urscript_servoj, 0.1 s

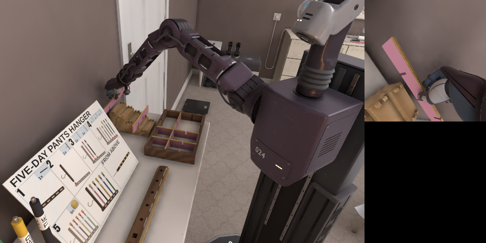R joints -31 122 -48 76 -3 -5 142, 300 -722 930, -17 -34 -92, 79 -61 8, 0, tips 14 33 105, 19 47 104, 4 46 102, -8 33 56, -18 33 50. Torso joints 645. Base. Camera 585 283 1467, -46 -70 -54, -85 52 6
servoj([-0.5344, 2.1251, -0.8354, 1.3307, -0.0481, -0.0909, 2.4814])
rq_move(254)
set_thumb([0.014, 0.033, 0.105])
set_index([0.019, 0.047, 0.104])
set_middle([0.004, 0.046, 0.102])
set_ring([-0.008, 0.033, 0.056])
set_little([-0.018, 0.033, 0.050])
set_torso([0.645])
set_base([0.000, 0.000, 0.0000])

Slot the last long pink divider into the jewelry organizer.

servoj([-0.5696, 2.1640, -0.8400, 1.2888, -0.0262, 0.0204, 2.4890])
rq_move(255)
set_thumb([0.014, 0.046, 0.100])
set_index([0.018, 0.041, 0.102])
set_middle([0.004, 0.041, 0.100])
set_little([-0.018, 0.033, 0.049])
